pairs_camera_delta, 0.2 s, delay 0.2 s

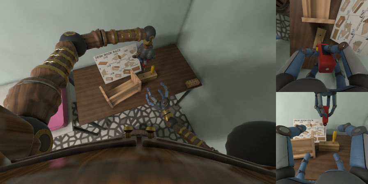R 134 -13 940, -39 -83 40, 65 5 76, 144, tips 0 -82 179, 81 0 179, 0 82 179, -81 0 179. L 57 -254 955, -3 33 94, -99 -15 2, 28, tips 0 24 176, 12 -15 171, -25 -24 175, -34 14 179. Base. Camera 1076, 0 -42 -91

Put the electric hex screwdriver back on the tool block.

R: position x=+0 y=+0 z=+0 thumb thumb_x=+0 thumb_y=+0 thumb_z=+0 index index_x=+0 index_y=+0 index_z=+0 middle middle_x=+0 middle_y=+0 middle_z=+0 ring ring_x=+0 ring_y=+0 ring_z=+0 | L: position x=+0 y=+26 z=+54 rotation rx=+0.4 ry=+0.0 rz=+0.0 grip=-15 thumb thumb_x=+3 thumb_y=-30 thumb_z=-21 index index_x=-24 index_y=+11 index_z=-18 middle middle_x=+18 middle_y=+44 middle_z=-31 ring ring_x=+56 ring_y=-7 ring_z=-40 | base forward=+0 left=+0 turn_left=+0.0
